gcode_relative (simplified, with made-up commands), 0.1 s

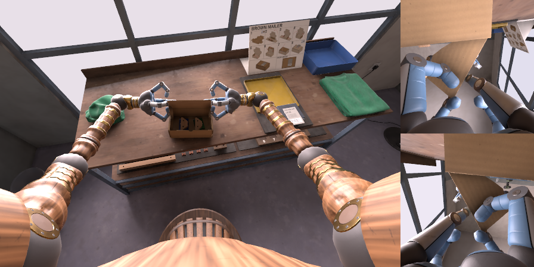R 715 -49 171, -1 100 -1, -76 0 65, 16, tips 0 0 179, 34 -1 132, -1 36 131, -34 0 132. L 715 114 171, -1 -100 -1, 77 0 -64, 15, tips 0 0 179, 34 -1 133, -1 -34 130, -34 0 132. Base. Head -2 59. Camera 103 -1 863, 52 -2 -86, -3 -100 0

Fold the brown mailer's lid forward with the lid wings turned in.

T1 G91 G1 X-5.0 Y-0.1 Z-2.7 A0.1 B-3.6 C0.2 S11.6
T2 G91 G1 X-4.6 Y0.2 Z-3.1 A-0.1 B-3.4 C-0.2 S12.5
T2 M100 (middle) 0.6 0.9 0.7
